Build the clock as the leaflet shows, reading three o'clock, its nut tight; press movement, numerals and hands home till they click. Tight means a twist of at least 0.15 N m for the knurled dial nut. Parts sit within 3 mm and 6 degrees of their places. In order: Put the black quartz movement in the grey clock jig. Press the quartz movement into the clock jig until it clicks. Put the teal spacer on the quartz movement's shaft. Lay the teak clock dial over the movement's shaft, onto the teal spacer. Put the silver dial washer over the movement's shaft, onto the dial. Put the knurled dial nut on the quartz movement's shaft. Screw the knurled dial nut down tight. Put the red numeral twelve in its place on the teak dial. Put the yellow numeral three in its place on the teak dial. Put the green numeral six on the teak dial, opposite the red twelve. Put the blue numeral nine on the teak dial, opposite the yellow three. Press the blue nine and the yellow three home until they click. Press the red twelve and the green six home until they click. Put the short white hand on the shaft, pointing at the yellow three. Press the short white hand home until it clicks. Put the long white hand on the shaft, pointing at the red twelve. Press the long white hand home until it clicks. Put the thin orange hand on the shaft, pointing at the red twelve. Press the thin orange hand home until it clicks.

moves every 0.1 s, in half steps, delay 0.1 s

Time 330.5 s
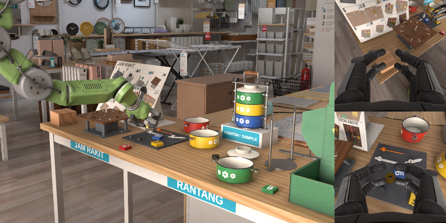C513 R483598639534564569590499457015t518485631i518515631m482517632r482482632e402546549 L369567695578562514517500402021t518518647i518482647m482482647r482518647e310539611

R420470556502460501500r500507496
R417468556500460500500m500494497
R419468557500460500500r500507496
R420468556502460501500
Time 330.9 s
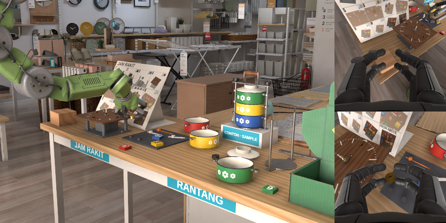C513 R466591651513564576599499484015t518485631i518515631m482517631r482483631e402545551 L369567695578562514517500402021t518518647i518482647m482482647r482518647e310539611

R420468556502460501500m500493497r500508496
R420470556500460503500
R423470555499462502500
R425472552500462500500m500492496r500509495
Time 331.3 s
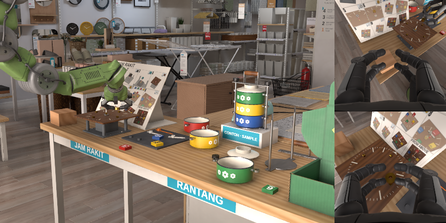C513 R448585664491564577599500513015t518485631i518515631m482517631r482483631e404543556 L369567695578562514517500402021t518518647i518482647m482482647r482518647e310539611

R447488536502472501500
R475508514
R492512501m500491496r500510495
hold
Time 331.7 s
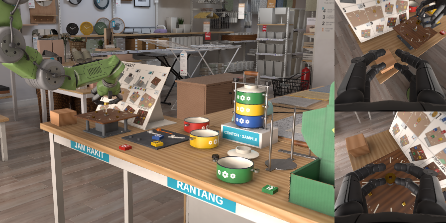C513 R436583672476564573595500531015t518485631i518515631m482517631r482483631e407541562 L369568695578562514517500402021t518518647i518482647m482482647r482518647e310539611

hold
R501500498m500490495r500510494
R501500498r500511494
R500504497
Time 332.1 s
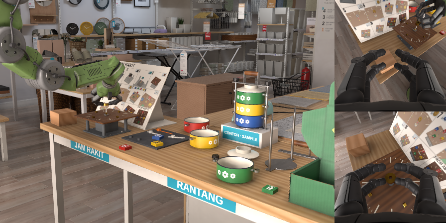C513 R436584672476563573595500531015t518485631i518515631m482517631r482483631e407541563 L369567695578562514517500402021t518518647i518482647m482482647r482518647e310539611

R501510496
R501520496m500489495r500512494
R501530496m500489495
R501530496m500489494r500512493
